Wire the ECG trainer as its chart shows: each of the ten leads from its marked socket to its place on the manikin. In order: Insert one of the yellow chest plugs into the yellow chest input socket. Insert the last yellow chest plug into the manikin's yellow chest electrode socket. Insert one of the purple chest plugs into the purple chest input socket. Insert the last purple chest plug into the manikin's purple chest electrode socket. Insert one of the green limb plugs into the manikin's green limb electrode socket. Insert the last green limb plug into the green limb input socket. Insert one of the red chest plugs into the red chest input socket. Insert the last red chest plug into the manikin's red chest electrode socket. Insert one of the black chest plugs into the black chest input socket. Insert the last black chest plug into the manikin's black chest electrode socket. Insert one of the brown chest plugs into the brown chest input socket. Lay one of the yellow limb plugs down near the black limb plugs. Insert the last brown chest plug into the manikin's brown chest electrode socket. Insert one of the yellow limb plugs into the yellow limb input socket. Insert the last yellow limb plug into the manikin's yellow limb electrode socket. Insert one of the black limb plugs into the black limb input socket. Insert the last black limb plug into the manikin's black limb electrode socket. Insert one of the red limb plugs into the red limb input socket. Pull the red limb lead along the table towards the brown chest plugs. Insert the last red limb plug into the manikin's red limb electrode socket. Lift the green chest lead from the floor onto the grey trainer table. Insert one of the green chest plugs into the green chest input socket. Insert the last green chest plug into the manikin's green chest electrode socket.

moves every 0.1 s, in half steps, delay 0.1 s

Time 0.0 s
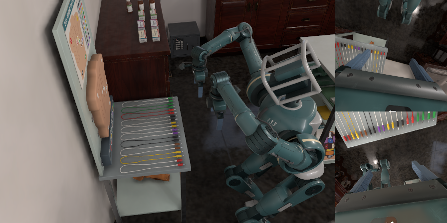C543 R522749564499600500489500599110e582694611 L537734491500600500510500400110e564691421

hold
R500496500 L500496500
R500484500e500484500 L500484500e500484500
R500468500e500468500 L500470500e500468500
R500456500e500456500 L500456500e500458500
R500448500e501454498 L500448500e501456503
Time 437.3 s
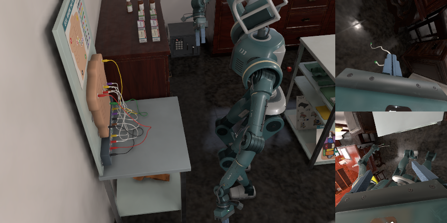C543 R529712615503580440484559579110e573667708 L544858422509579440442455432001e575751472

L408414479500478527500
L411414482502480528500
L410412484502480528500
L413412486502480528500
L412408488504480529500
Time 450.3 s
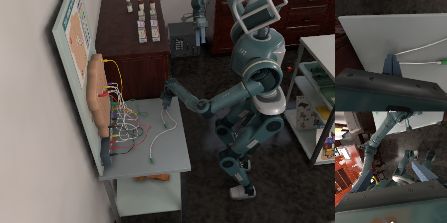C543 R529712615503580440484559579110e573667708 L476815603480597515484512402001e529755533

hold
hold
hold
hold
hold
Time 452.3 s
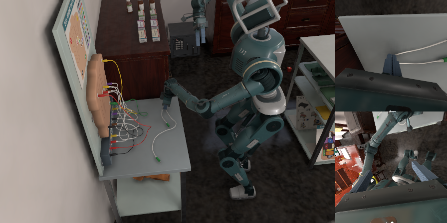C543 R529712615503580440484559579110e573667708 L476815603481597515484512402001e529756533

hold
hold
hold
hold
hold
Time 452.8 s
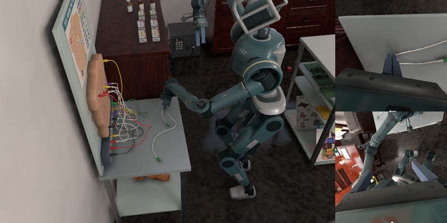C543 R529712615503580440484559579110e573667708 L476815603481597515484512402001e529756533

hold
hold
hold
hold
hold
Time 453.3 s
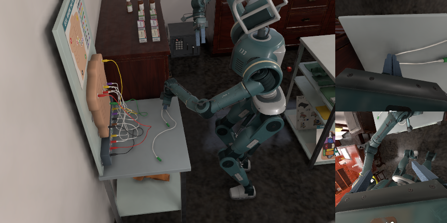C543 R529712615503580440484559579110e573667708 L476815603481597515484512402001e529756533

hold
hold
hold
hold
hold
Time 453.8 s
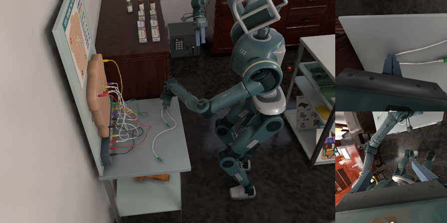C543 R529712615503580440484559579110e573667708 L476815603481597515484512402001e529756533

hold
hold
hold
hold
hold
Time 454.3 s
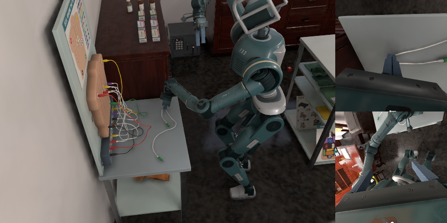C543 R529712615503580440484559579110e573667708 L476815603481597515484512402001e529756533

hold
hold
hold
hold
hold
